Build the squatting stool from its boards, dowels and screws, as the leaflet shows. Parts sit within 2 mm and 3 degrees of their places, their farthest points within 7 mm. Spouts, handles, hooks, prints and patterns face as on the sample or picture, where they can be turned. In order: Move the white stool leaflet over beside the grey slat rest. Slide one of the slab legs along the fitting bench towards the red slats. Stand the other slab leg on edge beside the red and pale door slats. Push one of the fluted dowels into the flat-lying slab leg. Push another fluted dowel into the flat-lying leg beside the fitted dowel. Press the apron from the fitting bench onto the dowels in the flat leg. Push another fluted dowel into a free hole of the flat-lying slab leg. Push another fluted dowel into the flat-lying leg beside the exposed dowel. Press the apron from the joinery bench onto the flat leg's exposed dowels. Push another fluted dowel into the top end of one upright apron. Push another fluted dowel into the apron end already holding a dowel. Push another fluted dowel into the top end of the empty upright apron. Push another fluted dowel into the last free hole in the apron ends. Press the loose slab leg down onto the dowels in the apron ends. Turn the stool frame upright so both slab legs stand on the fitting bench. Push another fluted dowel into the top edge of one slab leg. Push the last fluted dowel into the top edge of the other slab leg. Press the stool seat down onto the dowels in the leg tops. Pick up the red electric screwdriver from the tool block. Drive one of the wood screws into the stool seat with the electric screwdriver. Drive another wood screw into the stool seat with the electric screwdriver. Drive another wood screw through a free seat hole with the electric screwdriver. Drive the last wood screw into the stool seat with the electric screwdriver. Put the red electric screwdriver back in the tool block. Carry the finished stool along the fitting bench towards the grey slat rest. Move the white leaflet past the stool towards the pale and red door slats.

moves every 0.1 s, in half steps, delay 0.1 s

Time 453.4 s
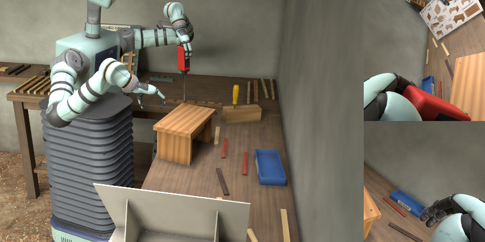C524 R475639596515593533599484500053t513507605i518572606m504572605e391648595 L505621700509599505455500589036t522486604i516436606m502439605e506615781

L500504503
L500512503
L500516506
L500520506
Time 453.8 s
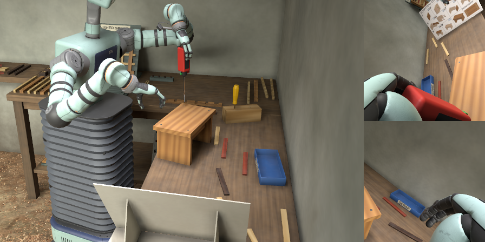C524 R474639596515593533599484499053t513507605i518572606m504572605e391648595 L505623700509599505455500589036t522486604i516436606m502439605e506617781

L499516504
L497512503
L497508503
L497504503
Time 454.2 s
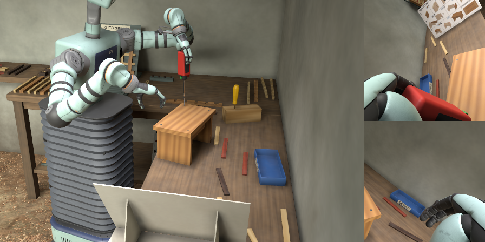C524 R475639596515593533599484499053t513507605i518572606m504572605e391648595 L505628701509599505455500589036t522486604i516436606m502439605e506621782

hold
hold
L499496502
hold
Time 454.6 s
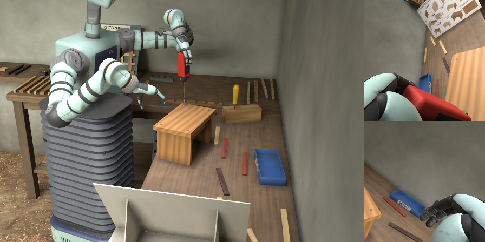C524 R475639596515593533599484499053t513507605i518572606m504572605e391648595 L505629701509599505455500589036t522486604i516436606m502439605e506621782

L497496503
L499502504
L499508504
L497512503
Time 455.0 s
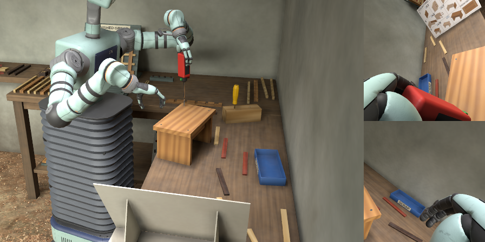C524 R475639596515593533599484499053t513507605i518572606m504572605e391648595 L505630701509599505455500589036t522486604i516436606m502439605e506622782

L497512503
L497508503
L499502502
L500502503
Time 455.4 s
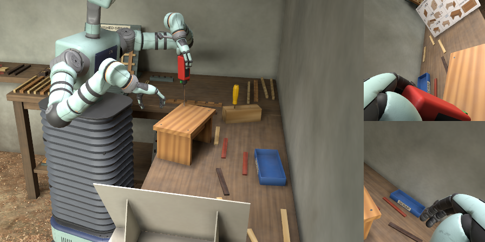C524 R474638596515593533599484499053t513507605i518572606m504572605e391648595 L505633701509599505455500589036t522486604i516436606m502439605e506624783

L500502503
hold
hold
hold
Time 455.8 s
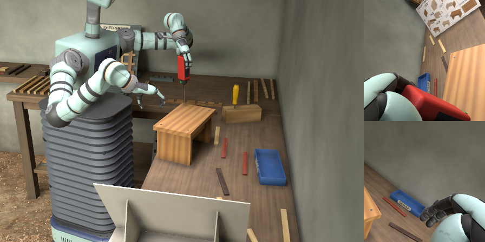C524 R474639596515593533599484499053t513507605i518572606m504572605e391648595 L505633701509599505455500589035t522486604i515436606m502439604e506624783

L500504503t499483497i501511498m500504499
L500508503t503473492i501518496m500508498e500518497
L497512503t504467488i501522494m501510497
L499516504i501522494
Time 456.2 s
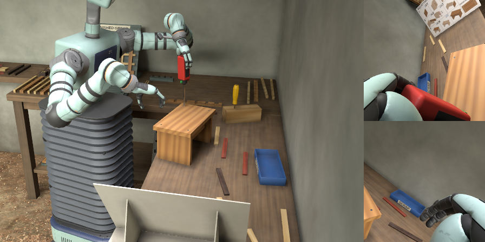C524 R474638596515593533599484499053t513507605i518572606m504572605e391648595 L505633701509599504455500589034t525485604i515436605m502440604e506625783

L502520504t497469490i501522494
L503522503t486470491i502522494m501505499
L503522503m501505499
L503522503
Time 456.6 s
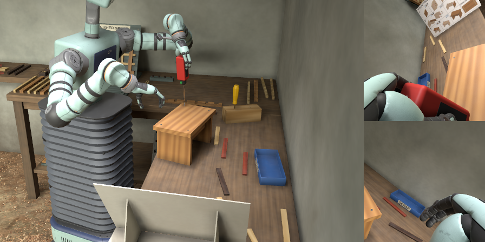C524 R474638596515593533599484499053t513507605i518572606m504572605e391648595 L505634701510599504455501589030t532483603i514437605m503443603e506626783

L505522504
L505522504
L505522504
hold
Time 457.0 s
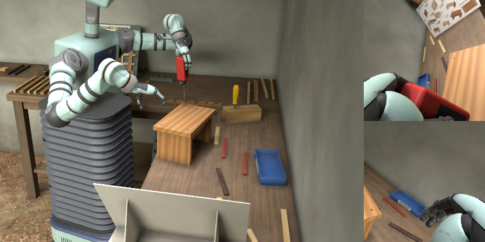C524 R474639596515593533599484499053t513507605i518572606m504572605e391649595 L505634701509600504455501589031t530484603i515437605m503443603e506627783

L503522503
hold
L503522505
L503522505
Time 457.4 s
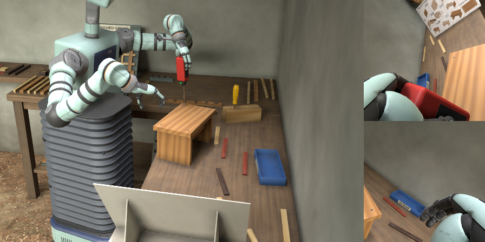C524 R474638596515593533599484499053t513507605i518572606m504572605e391649595 L505634700509600504455501589031t530484603i515437605m503443603e506627783

hold
hold
L503522503
hold
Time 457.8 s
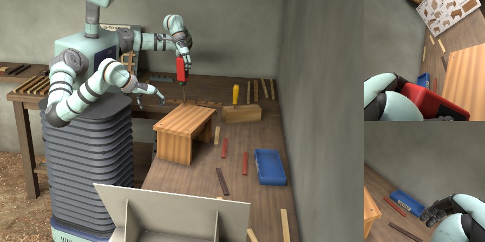C524 R474638596515593533599484499053t513507605i518572606m504572605e391649595 L505635701509600504454501589031t530484603i515437605m503443603e506627783

hold
hold
L502520504
L502520504
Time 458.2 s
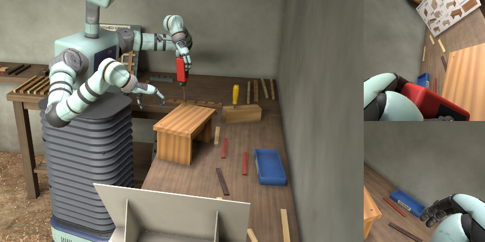C524 R474638596515593533599484499053t513507605i518572606m504572605e391648595 L505635700509600504454501589031t530484603i515437605m503443603e506627783

hold
L502520504
hold
L503520503
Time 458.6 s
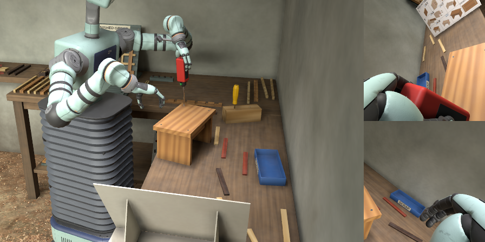C524 R474638596515593533599484499053t513507605i518572606m504572605e391648595 L505635701509600504454501589031t530484603i515437605m503443603e506627783

hold
L502520504
hold
hold
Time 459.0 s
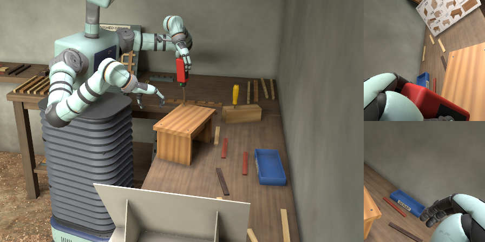C524 R474638596515593533599484499053t513507605i518572606m504572605e391648595 L505636700509600504454501589031t530484603i515437605m503443603e506628783

L505520504
hold
L502520504
hold
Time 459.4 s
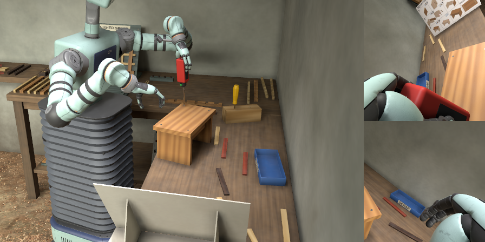C524 R474638596515593533599484499053t513507605i518572606m504572605e391648595 L505636700509600504454501589031t530484603i515437605m503443603e506628783

hold
hold
L502520504
hold
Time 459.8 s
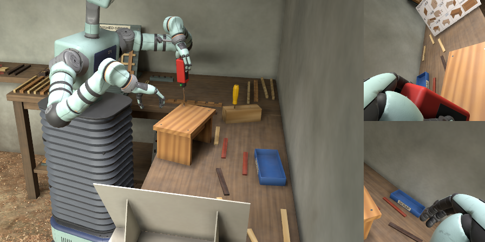C524 R474638596515593533599484499053t513507605i518572606m504572605e391648595 L505636700509600504454501589031t530484603i514437605m503443603e506628783

hold
hold
hold
L503518503
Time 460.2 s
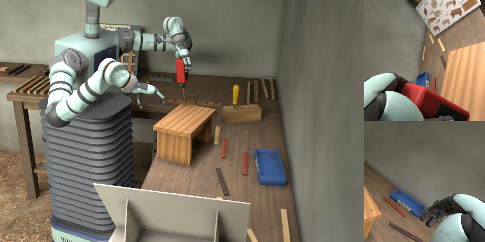C524 R474638596515593533599484499053t513507605i518572606m504572605e391648595 L505637701509600504454501589031t530484603i514437605m503443603e506628783

hold
L502518504
L502520504
hold
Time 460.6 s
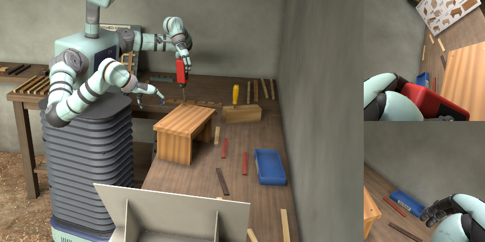C524 R474638596515593533599484499053t513507605i518572606m504572605e391648595 L505637700509600504454501589031t530484603i514437605m503443603e506628783

hold
hold
hold
L502520504
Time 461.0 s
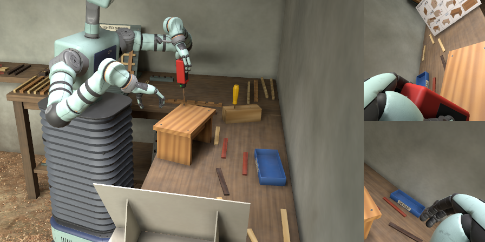C524 R474638596515593533599484499053t513507605i518572606m504572605e391648595 L505637700509600504454501589031t530484603i514437605m503443603e506629783

hold
hold
L505520504
hold
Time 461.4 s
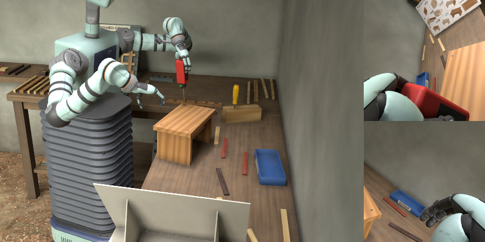C524 R474638596515593533599484499053t513507605i518572606m504572605e391648595 L504637700509599504454501589031t530483603i514437605m503443603e506629783

hold
L502520504
hold
L503520503
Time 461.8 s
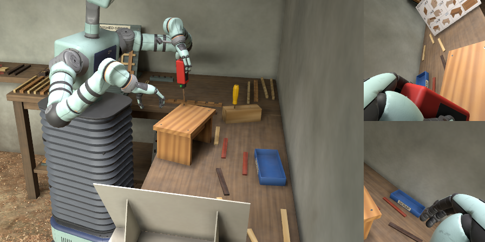C524 R474638596515593533599484499053t513507605i518572606m504572605e391648595 L505638701509600504454501589030t531483603i514437605m503443603e506629783

L503520503
L502520504
L502522504
hold
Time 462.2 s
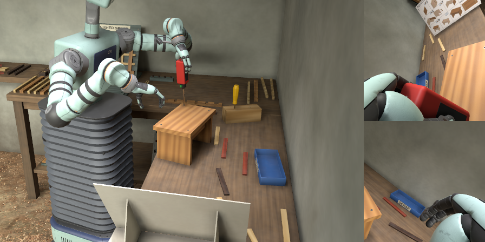C524 R474638596515593533599484499053t513507605i518572606m504572605e391648595 L505638700509600504454501589030t531483603i514437605m503443603e506629783

hold
hold
hold
L502522504
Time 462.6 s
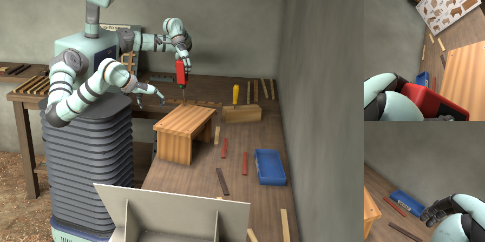C524 R474638596515593533599484499053t513507605i518572606m504572605e391648595 L505638700509599504453501589030t531483603i514437605m503443603e506629783

hold
hold
L505522504
hold
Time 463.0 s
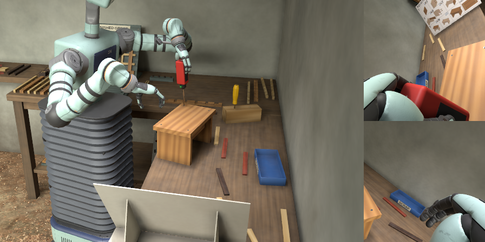C524 R474638596515593533599484499053t513507605i518572606m504572605e391648595 L504638700509599504453501588030t531483603i514437605m503443603e506630783

L503522503
hold
L502522504
L502524504
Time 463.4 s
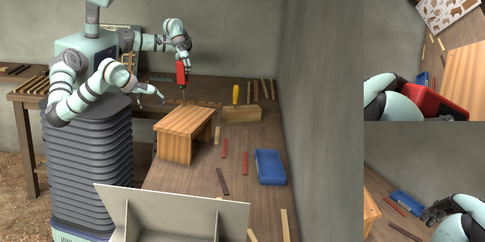C524 R474638596515593533599484499053t513507605i518572606m504572605e391648595 L505639700509600504453501588030t531483603i514437605m503443603e506630783

hold
hold
L505524504
hold
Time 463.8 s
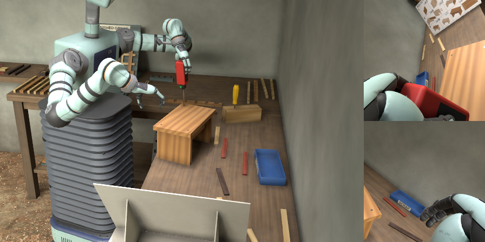C524 R474638596515593533599484499053t513507605i518572606m504572605e391648595 L504639700509599504453501588030t531483603i514437605m503443603e506630783

hold
L502518504
L502512504
L502500504
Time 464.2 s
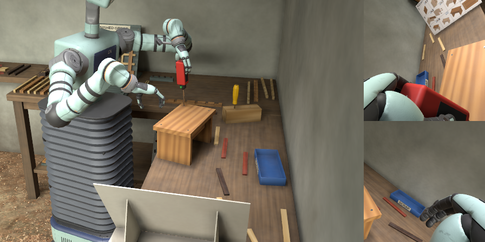C524 R474638596515593533599484499053t513507605i518572606m504572605e391648595 L505639700509600504453501588030t532483603i514437605m503443603e506630783

L502492504
L499492504
hold
Lt494468489m501509497
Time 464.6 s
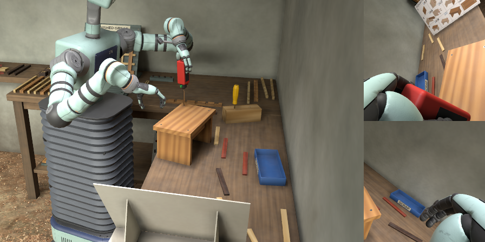C524 R475639596515593533599484499053t513507605i518572606m504572605e391648595 L505638701509600505454500589033t526484604i515437605m503441604e506628783

hold
L499496502t498470491i501521495m500509497
L500486503t499475493i501518496m500507498e501502493
L500470503t499479495i501516497
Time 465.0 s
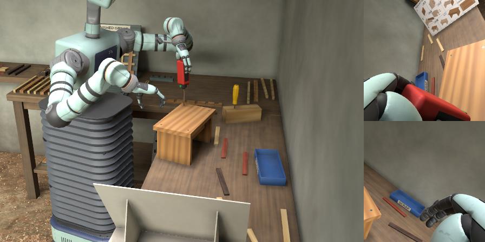C524 R474638596515593533599484499053t513507605i518572606m504572605e391648595 L505638701509599505455500589034t523484604i516436605m503440605e506628783

L503448505500498500500t500481495i501514497m500505498
L511430512500494500500t498483496i500513497
L537432527498482499500t497484497i500512498m500504499
L564444542497472500500t496485498i500511498e495468524
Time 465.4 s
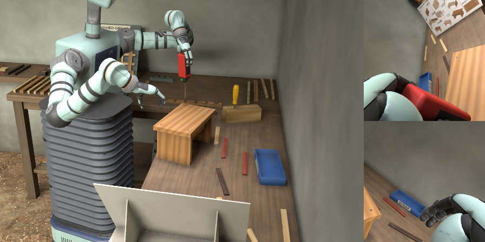C524 R475638596515593533599484499053t513507605i518572606m504572605e391648595 L507628702509599505453500588034t525485604i516436606m503440604e506620783

L577456551499468502500t496486498m500503499e495482524
L583464554500466500500t496486498i501510498
L585476555500464500500
L583484554500464500500
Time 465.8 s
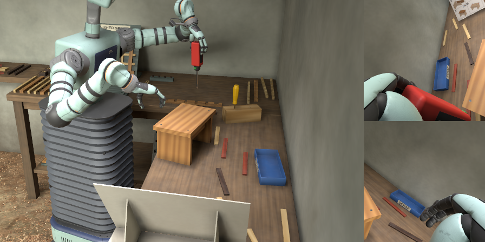C524 R475638596515593533599484499053t513507605i518572606m504572605e391648595 L523618712507600506434500575035t523486605i516436606m503440605e505614789

L583492554498464499500
L585496555498462499500
L585498555500462500500i500509498m500503499e501506498
L585498555501464498500
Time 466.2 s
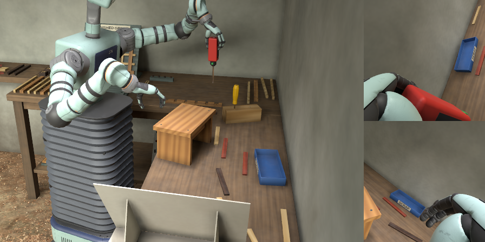C524 R475638596515593533599484499053t513507605i518572606m504572605e391648595 L542616723504600507416500554035t522486605i516436605m502439605e503612794

L583498554501464498500
L583498554498464499500
L583506554498464499500
L582518553501464498500
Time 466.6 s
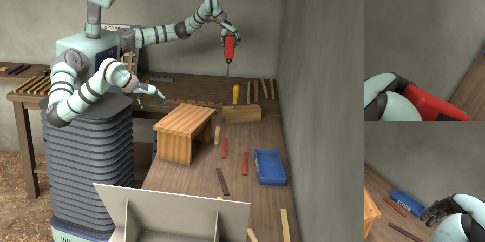C524 R475638596515593533599484499053t513507605i518572606m504572605e391648595 L561617735501600507404499529036t522486605i516436605m502439605e504612792

L577536549501466498500
L571550546501468498500
L562564541501472498500
L554574536500476497500
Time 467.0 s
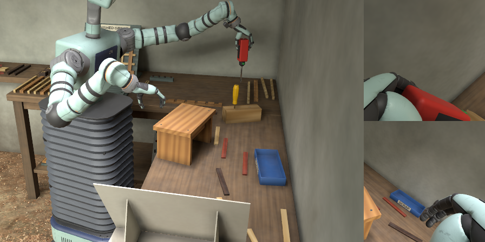C524 R475638596515593533599484499053t513507605i518572606m504572605e391648595 L579625746498600507400498503036t522486605i516436605m502439605e505614787

L547580531500478497500
L544582528501482498500
L534580522501486498500
L521574516500490497500
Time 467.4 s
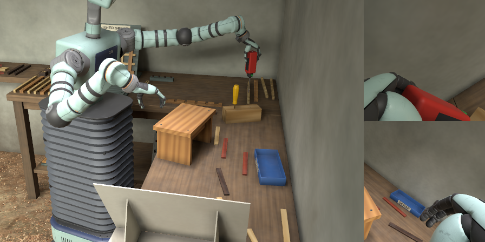C524 R475638596515593533599484499053t513507605i518572606m504572605e391648595 L591642754497600507401498486036t522486605i516436605m502439605e506619783

L509554508500494497500
L499532502
L494512500
hold
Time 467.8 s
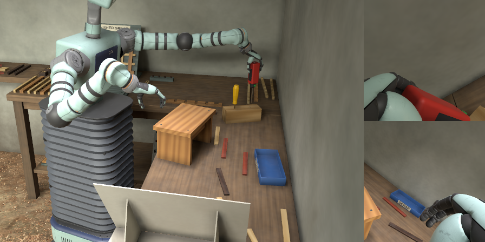C524 R475638596515593533599484499053t513507605i518572606m504572605e391648595 L594655755497600507402499481036t522486605i516436605m502439605e506625782

hold
hold
hold
hold
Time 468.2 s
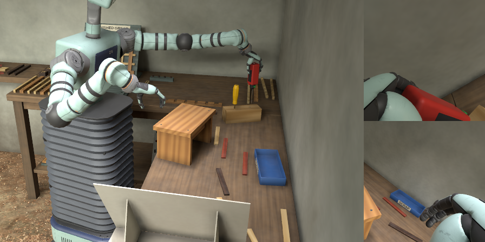C524 R475638596515593533599484499053t513507605i518572606m504572605e391648595 L594656755498600507402499481036t522486605i516436605m502439605e506625782

L494494500
hold
hold
L492500501
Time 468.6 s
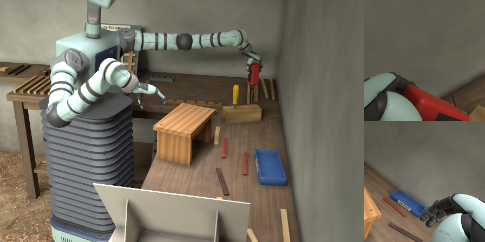C524 R475638596515593533599484500053t513507605i518572606m504572605e391648595 L594656755498600507402499481036t522486605i516436605m502439605e506625782

L489506498
L489512498
L490514499
L493510502
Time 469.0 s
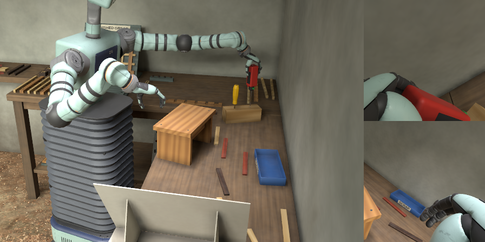C524 R475638596515593533599484499053t513507605i518572606m504572605e391648595 L593659755498600507402499481036t522486605i516436605m502439605e506627784

L496508502
L496506502
L496502502
L496498502
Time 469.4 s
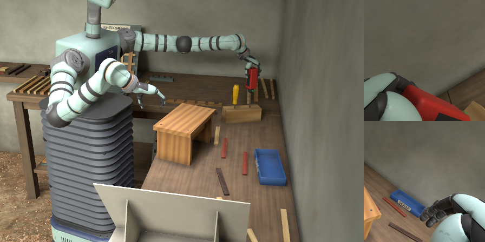C524 R475639596515593533599484499053t513507605i518572606m504572605e391648595 L592662755498600507402499481036t522486605i516436605m502439605e506629784

hold
hold
L497502500500504500500
L497512500499510502500
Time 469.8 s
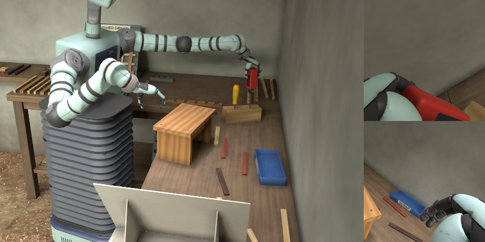C524 R475638596515593533599484499053t513507605i518572606m504572605e391648595 L592662755498600507402499481036t522486605i516436605m502439605e506629784

L499520502499512502500
L500526503499514502500
L500528503499516502500
L499526502499516502500
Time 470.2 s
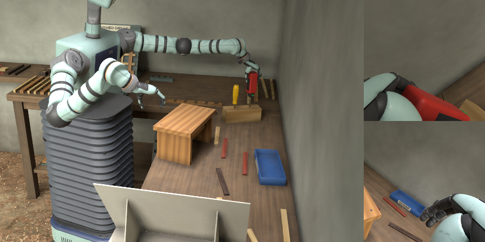C524 R475639596515593533599484499053t513507605i518572606m504572605e391648595 L593668755497600506400498491036t522486605i516436605m502439605e505632785

L497524500500512500500
L497520500500508500500
L496516502
L496510502
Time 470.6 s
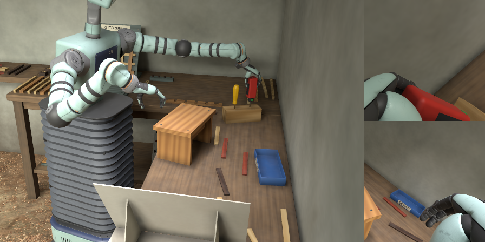C524 R475638596515593533599484499053t513507605i518572606m504572605e391648595 L593675755497600507400497499036t522486605i516436605m502439605e505635786

L496502502
hold
hold
L496496502t499493499i500505500m500502500
Lt500499500i500501500m500501500
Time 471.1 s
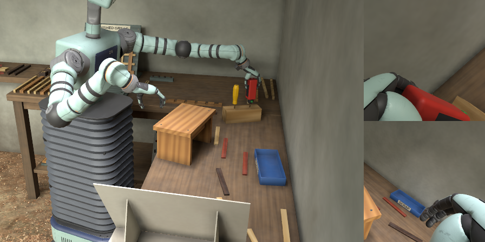C524 R475638596515593533599484499053t513507605i518572606m504572605e391648595 L593676755497600506400497499037t522486605i516435605m502439605e505636786

Lt500501500i500499500m500499500
Lt500502500i500499500m500498500
Lt500502500i500498500m500497500
Lt500503500i500497500m500497500
Lt496507500i501491500m500491500
L499496502t494512500i501487500m501486500
Lt493514500i501485500m501483500
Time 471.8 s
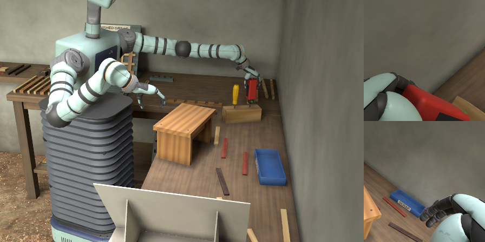C524 R475639596515593533599484499053t513507605i518572606m504572605e391648595 L593676755497600506400497499046t522491605i516431605m502434605e505636786

Lt494510500i501491500
hold
hold
L496492502
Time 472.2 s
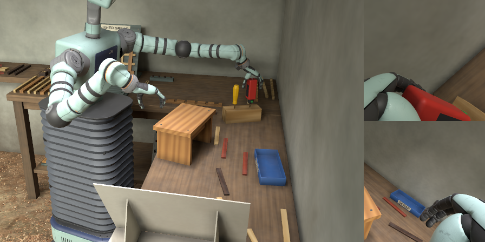C524 R475639596515593533599484499053t513507605i518572606m504572605e391648595 L593676755497600506400497499074t514504605i517417606m503417605e505636786

L496482502
L497470500
L496456499501500498500
L494448500503500497500
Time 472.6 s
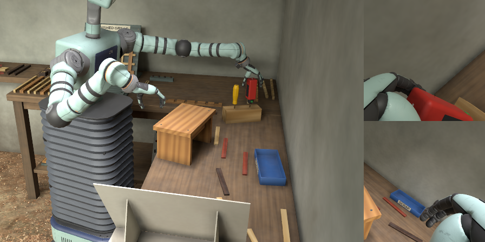C524 R475638596515593533599484499053t513507605i518572606m504572605e391648595 L593673755497600506400497499075t513504605i517417606m503417605e505634786

L496444499
L496440499501500498500
L497436500504500498500e503464487
L497444500504500498500e503466487
